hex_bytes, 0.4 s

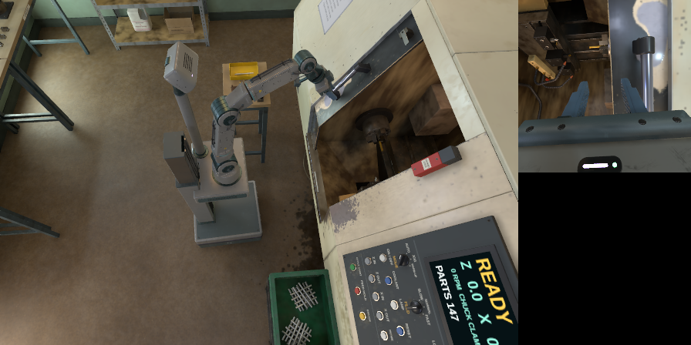R 325 1006 839, 64 76 1, -5 4 100, 46. Base. Camera 1545, 1 91 42, 100 -1 0

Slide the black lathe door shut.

7F2B3E8CE7A5672810948800800800
